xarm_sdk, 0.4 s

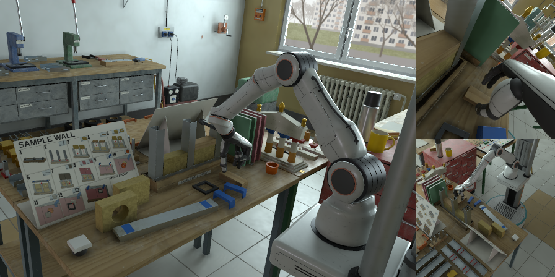R 641 -277 75, -1 1 -100, -9 -100 0, 62, tips 21 25 176, 33 108 178, 9 108 178, -14 57 94, -30 56 84. Base. Camera -141 936 759, 56 -74 -36, -77 -63 9
arm.set_servo_cartesian([640.8, -277.3, 74.7, -179.7, 0.3, -5.2])
arm.set_gripper_position(387)
arm.move_thumb(20.9, 25.0, 176.4)
arm.move_index(33.4, 108.1, 177.9)
arm.move_middle(9.0, 108.4, 178.4)
arm.move_ring(-13.9, 56.7, 93.7)
arm.move_little(-30.2, 55.8, 84.4)
base.move(0.0, 0.0, 0.0)

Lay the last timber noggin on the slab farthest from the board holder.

arm.set_servo_cartesian([641.7, -279.9, 48.1, -180.1, 0.1, -5.2])
arm.set_gripper_position(385)
arm.move_thumb(20.9, 25.1, 176.4)
arm.move_ring(-13.9, 56.7, 93.6)
arm.move_little(-29.8, 55.8, 83.8)
